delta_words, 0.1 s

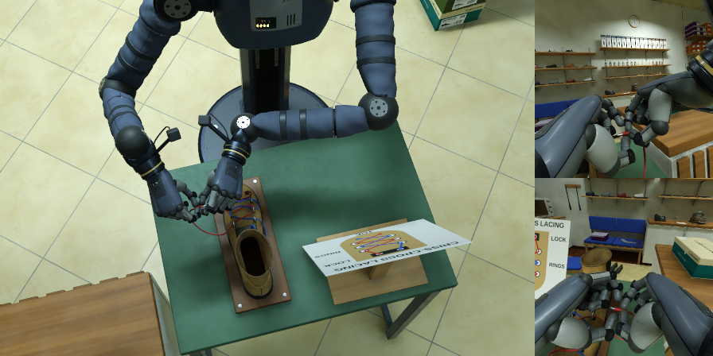R -168 1418 541, 59 81 -5, 10 -14 -98, 0, tips 17 37 106, 20 53 109, 6 45 62, -10 43 56, -22 42 51. L -162 1413 538, -56 58 -59, -17 61 77, 8, tips 17 -30 106, 18 -64 107, 7 -43 72, -10 -41 63, -22 -40 57. Base. Camera 1589, -1 92 40, 100 1 0

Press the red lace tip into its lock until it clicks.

R right 0 tipaway 0 open 1t501507496i500493496m500500500r500500500l501499501 L right 6 up 6 away 6 tipaway 0t500500500i500500500m500500502r500500502l500500502 B500500500
